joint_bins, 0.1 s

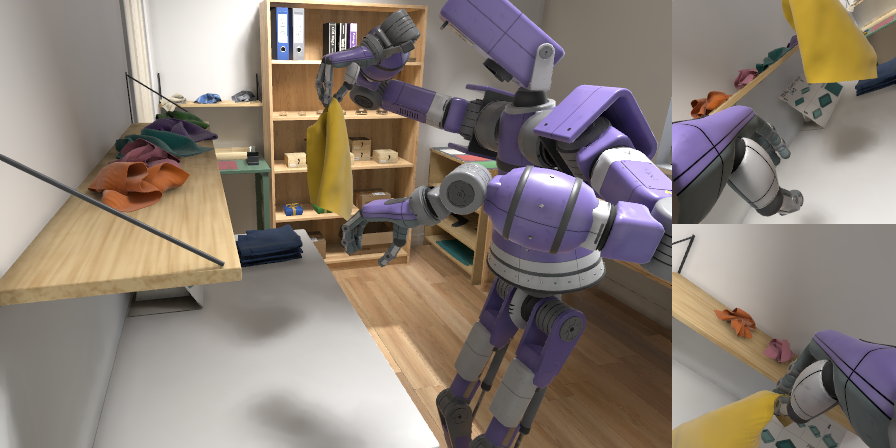R joints 114 40 -61 120 61 -104 68, 453 -106 1362, 34 0 -94, 94 0 34, 0, tips 14 36 125, 21 49 125, 3 45 125, -13 47 122. L joints 57 72 -46 122 83 -42 -3, 445 177 1123, 24 -24 -94, -66 67 -34, 40, tips 15 -19 124, 21 -74 125, 4 -74 125, -13 -75 121. Torso joints 525. Base. Camera 725 930 1460, -26 -91 -33, -96 27 2

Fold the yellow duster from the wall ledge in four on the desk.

128 128 128 128 128 128 128 0 128 128 128 128 128 128 128 128 128 128 128 128 128 123 128 122 141 127 123 114 128 130 128 128 126 128 128 126 128 128 126 128 128 128 128 128
